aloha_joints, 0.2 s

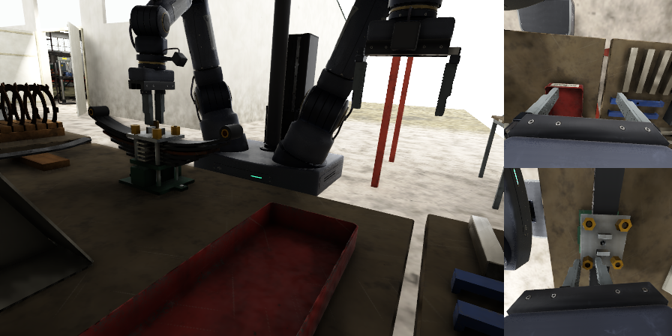R joints -47 20 -30 107 -11 63 106, 392 -121 153, 0 0 -100, 99 13 0, 27. L joints 11 4 -10 88 -18 81 -19, 376 423 234, 0 0 -100, 0 100 0, 110. Torso joints 442. Base. Camera 914 484 258, -82 -49 -28, -53 85 5
[0.194, 0.074, -0.175, 1.539, -0.317, 1.409, -0.335, 1.00, -0.824, 0.345, -0.524, 1.868, -0.184, 1.093, 1.848, 0.25, 0.442, 0.000, 0.000, 0.000]

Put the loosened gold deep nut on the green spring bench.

[0.194, 0.074, -0.175, 1.539, -0.317, 1.409, -0.335, 1.00, -0.849, 0.345, -0.557, 1.872, -0.174, 1.085, 2.011, 0.11, 0.442, 0.000, 0.000, 0.000]
